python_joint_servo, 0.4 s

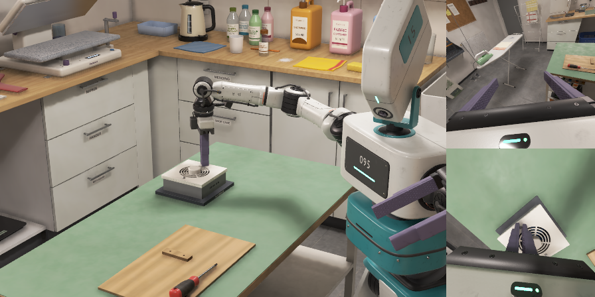R joints 52 89 -44 65 -94 98 165, 334 -693 81, 0 0 -100, 17 98 0, 8. L joints 0 82 65 100 -78 94 -11, 402 492 426, 85 -26 -46, -34 -94 -9, 128. Torso joints 335. Base. Camera 1040 1417 993, -32 -88 -36, -94 35 -1
right.servo_j([0.915, 1.562, -0.767, 1.140, -1.637, 1.703, 2.886])
right.gripper.move(0.008)
left.servo_j([0.005, 1.425, 1.133, 1.739, -1.364, 1.634, -0.188])
left.gripper.move(0.128)
torso.move(0.335)
base.move(0.000, 0.000, 0.000)

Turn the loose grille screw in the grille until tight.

right.servo_j([0.911, 1.561, -0.761, 1.139, -1.638, 1.705, 2.688])
right.gripper.move(0.023)
